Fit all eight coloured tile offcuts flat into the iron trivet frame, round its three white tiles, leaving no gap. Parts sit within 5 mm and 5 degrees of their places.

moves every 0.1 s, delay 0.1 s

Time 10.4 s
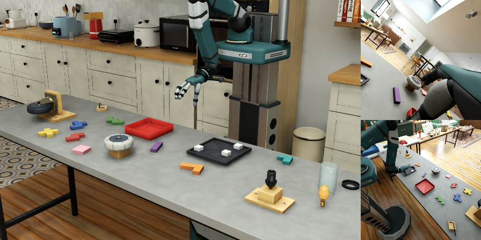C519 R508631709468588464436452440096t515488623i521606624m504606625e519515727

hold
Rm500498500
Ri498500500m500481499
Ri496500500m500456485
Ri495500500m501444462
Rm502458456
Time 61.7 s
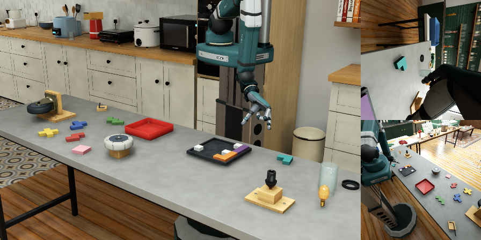C519 R582640654467572439588500453067t515490624i515601625m506543574e574511694

B508500558
B507500546
B505500530
R499500500 B502500514
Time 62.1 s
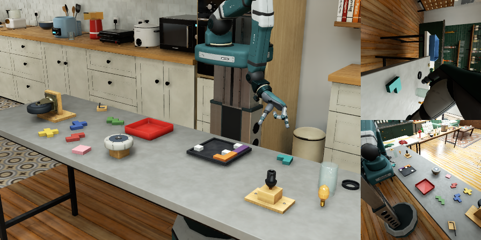C519 R597641656476572435594500466067t515490624i515601625m506543574e583511694

R498500500
hold
hold
hold
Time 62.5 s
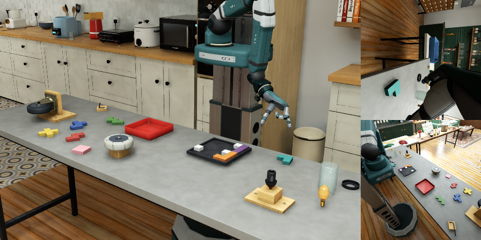C519 R598641656476572435594500466067t515490624i515601625m506543574e583512694

R504504491t500513500i500490500 B500500500
R509510482t500505502i500497501
R512522474t500510502i500492502m500500498
R513532471t500503499i500498499m500500501
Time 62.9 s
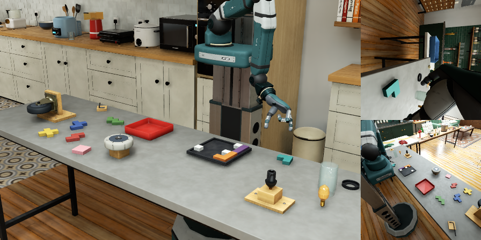C519 R601646649476572435594500466057t515497625i515597626m506543574e584517692

R511537475500500500500t500502499i500498499m500500501
R509537483i500502498m500500501
R506531491t500501499i500499499
R504522496t500507501i500494501m500500499
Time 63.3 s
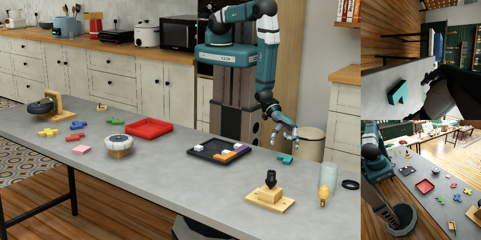C519 R604661641476572435594501466053t516500624i515594625m506543574e586532688

R502512499t500502500i500497500m500501500
R501504500m500500501
Rm500500501
hold
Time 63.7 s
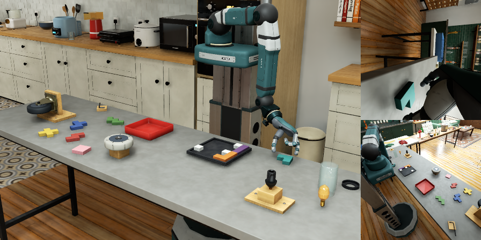C519 R605664640476572435594500466049t516502624i515591625m506544575e587535687

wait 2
R501504500
R501509500
R500512500
R500512500t500507500i500494500
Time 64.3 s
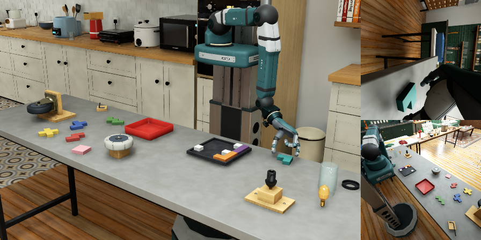C519 R605666640476572435594500466050t516502624i515591625m506544575e587538687

R500509500t500513500i500488500
R500506500t500513500i500488500
Rt500511500i500488500
Rt500502500i500497500m500500499
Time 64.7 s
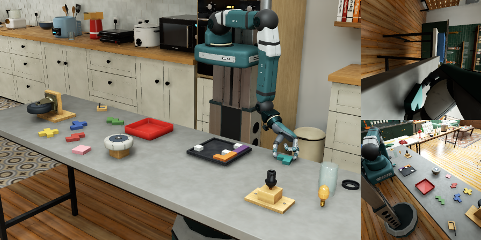C519 R605670640476572435594500466037t515511624i515582625m506544575e587541686

Rt501508500i501492500m500500497
Rt501514499i502486499
Rt501516498i501484498m500500497
Rt501517498i501483498m500500497
Rm500500497
Rm500500497
Rm500500497
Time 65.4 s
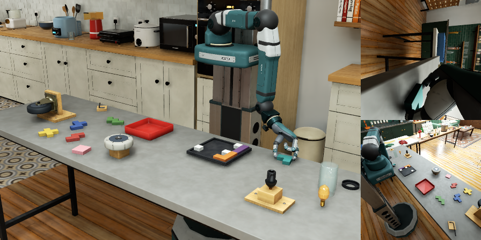C519 R605670640476572435594500466035t515512624i514581626m506544569e587541686

R500500500501501499500t502515498i502485498m500500497
R501499499506504497500t502513499i502487499m500500497
R501499497513509495500t501511499i501489499m500500497
R501498496517513492500t501510499i501490499m500500497
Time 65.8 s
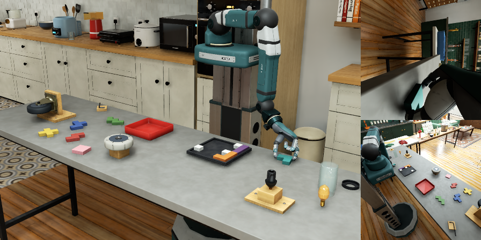C519 R605670640475579444592500460035t515512624i515581626m506544565e586538686

R501498496517515491500t502509499i501491499m500501498
R501499496516517490500
R501499497515518490500t502508500i500492500m500501499
R501499497514518489500i500493500
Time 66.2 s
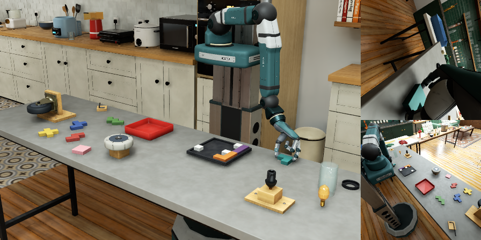C519 R606670640477593470579500439036t515511624i515581625m506545563e585533686

R500499496512519489500
R500499496511520489500m500500501
R500499496510520488500
R499500497508521488500
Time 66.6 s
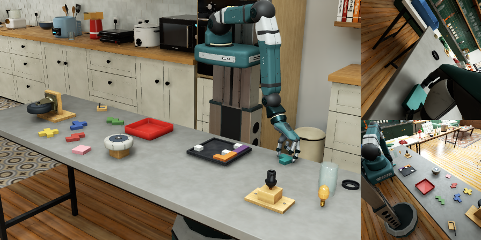C519 R606670639488599492558500418036t515511625i515581626m506545563e583532686

R498500497507521487500t501507499
R498500498506521487500
R498500498505521487500
R498500498504520486500
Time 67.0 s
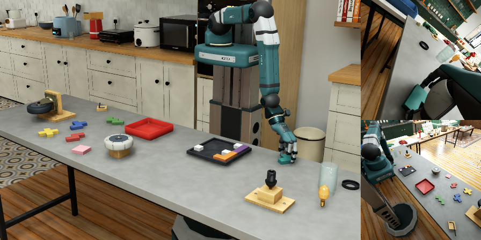C519 R607670638507600502530500405036t516511624i515581626m506545564e581533685

R498500498503520485500
R498501499502520484500
R497501499501520484500
R496501500500519483500
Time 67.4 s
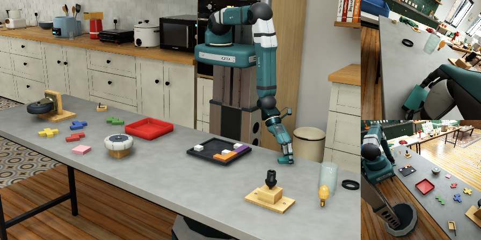C519 R607670637531595500500500400036t516511624i515581626m506545564e580535684

R496501500498518483500
R497502501497517482500
R497503501496516482500
R498502501496513483500
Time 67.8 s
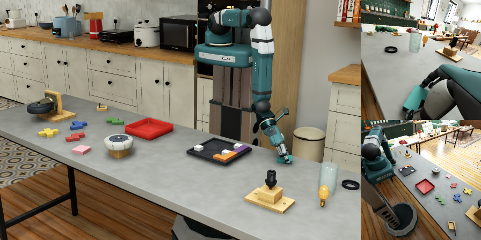C519 R606670637553584486474500403036t516511624i515581626m506545564e579540683

R498502501496510486500
R499501501497505492500
hold
hold
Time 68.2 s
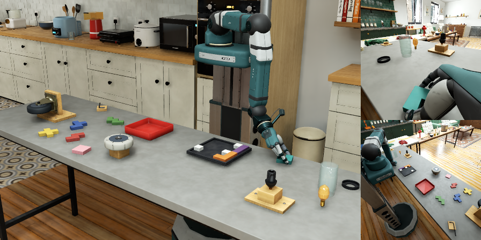C519 R606670637562575477466500406036t516511624i515581626m506545564e579545682

hold
Rt500503500i500496500
R500499500t499500500i500500501
R500498500t500498500i500502500
R500498500t500496500i500504500
R500497500t500493500i500507499m500499503
R500495500t500497500i500503499m500499505
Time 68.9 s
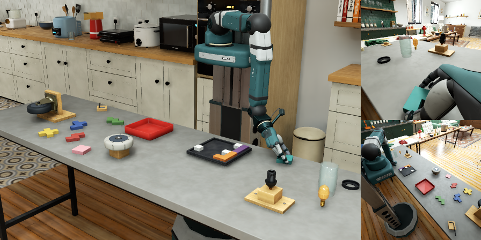C519 R606669637562575478466500406041t515509624i515584626m506545564e579544682

R500488500501498503500t500495500i500505499m500499507
R500482499502495508500m500500506
R501485498504489516500t500498500m500500505
R501491498506483522500
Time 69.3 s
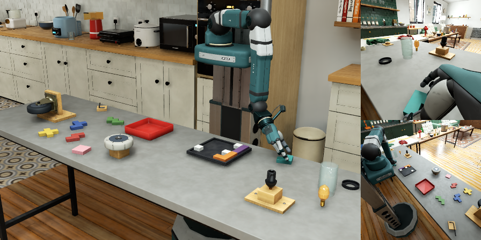C519 R606664637556581482471499404048t515503624i515590625m506544571e578535683

R502495497505479524500m500500502
R502497498502476524500
R502498499500474523500
R502498499498473522500
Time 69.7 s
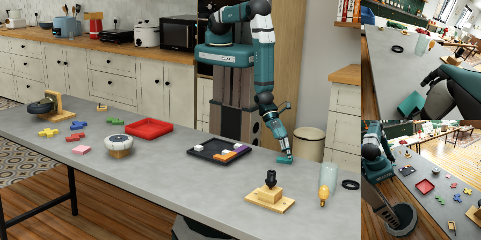C519 R605663636527596500503499400049t515503624i515590625m506544574e579528685

R502499499496473520500
R503499500494473519500
R502500502493472518500
R501500503491472518500
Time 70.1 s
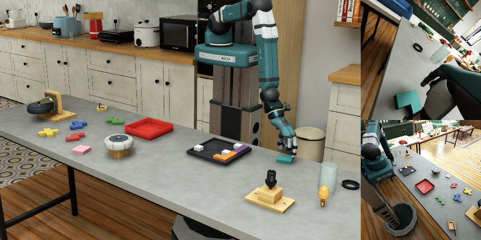C519 R605663636497600498543499410049t515503624i515590625m506544574e580526686

R501501503488473517500
R501501503486474516500
R500502504484475515500
R499502504482476514500
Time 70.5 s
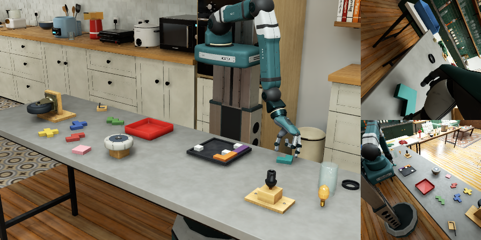C519 R605663636478594475575500434049t515503624i515590625m506544574e583528687

R498502504482480512500
R498502503483484510500
R498503503486488507500
R499503502489492505500
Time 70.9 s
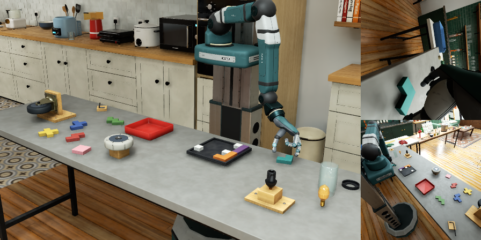C519 R604663637474579445591500458049t515503624i515590625m506544574e585532687

R499502501494496502500
hold
hold
R500505500499500500500
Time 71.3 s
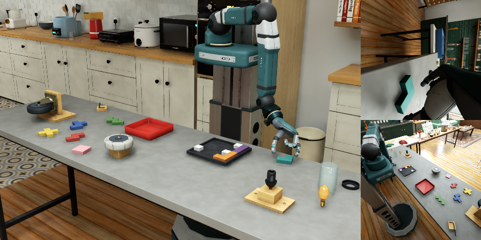C519 R604664637475574438593500462049t515503624i515590625m506544574e585534686

R500510501498499501500
R500512500
R500511500t500507500i501492500
R500508500t500513500i501486500
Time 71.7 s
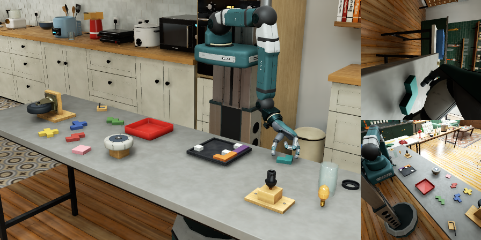C519 R604668637475573436593500463049t515503624i515590625m506544574e585539686

R500505500t500513500i500486500
Rt500511500
R500501501t500502500i500497500
Rt501508500i501491500m500500498
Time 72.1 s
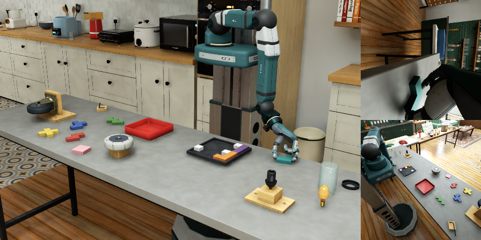C519 R604670637475573436593500463036t514511624i514582625m506544574e586541686

Rt502514499i502484499m500500497
Rt502516498i502483498m500500497
Rt502517498i502483498m500500497
Rm500500497
Rm500500497
Rm500500497
R500500500501501500500t502514498i502485498m500500497
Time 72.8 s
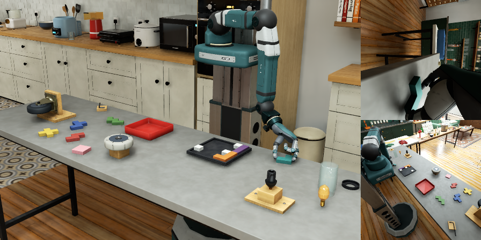C519 R604670637475573436593500463035t514512624i515580625m506544568e586541686

R500500499507505497500t502511499i502488499m500500497
R500499498512509494500t501509499i501490499m500500497
R499499498515512493500t502508500i501492500
R499499497516515492500t502507500i501493500m500501498
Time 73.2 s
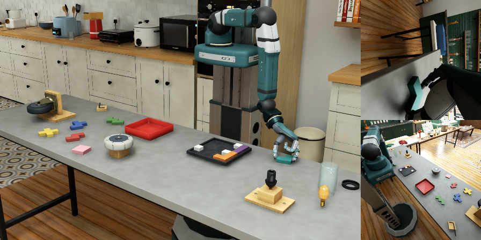C519 R604669637474583451588500453036t514511624i515580625m506544564e585537686

R499499497516517490500t502506500i501494500m500501500
R499499497515518490500
R499499498513518490500t502505500i500494499m500500502
R499499498511518489500m500499502
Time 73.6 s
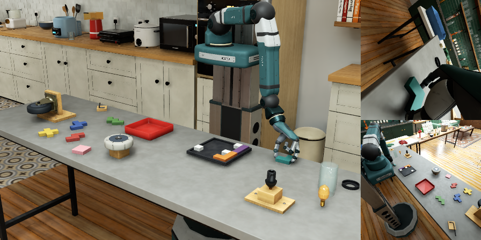C519 R604669637479595477573500432037t514511624i515581626m506545564e583533686

R498499498510519489500i500495500m500499502
R498500498509519489500
R498500498508520488500m500500502
R498500499507520488500t501505500
